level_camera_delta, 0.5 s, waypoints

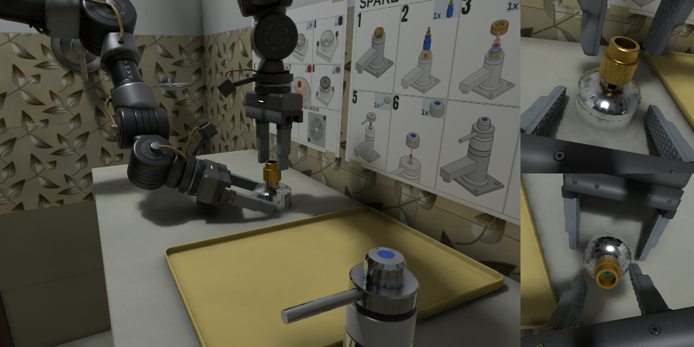R 21 175 642, 0 100 0, -54 0 84, 50. L 1 246 638, 92 37 16, 17 0 -99, 94. Camera 264, 0 30 95, 100 1 0

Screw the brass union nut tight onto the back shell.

R461431450500499500500 L418455483500497500500
